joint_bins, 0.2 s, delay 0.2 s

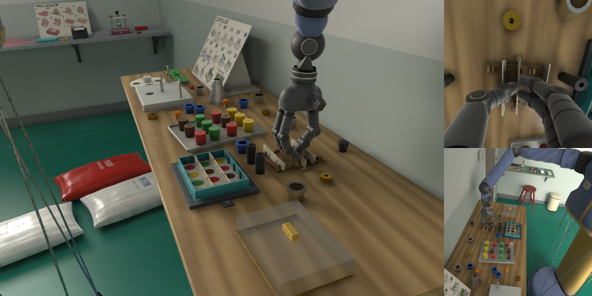R joints 87 47 -120 94 -60 -1 -26, 720 -373 37, -7 2 -100, -95 30 7, 0, tips 0 -11 176, 15 10 178, -15 10 178. Torso joints 885. Camera 92 -931 460, 52 73 -45, 80 -59 -4

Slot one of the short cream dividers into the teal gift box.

131 129 127 131 127 129 130 0 128 128 128 128 127 128 128 127 128 127
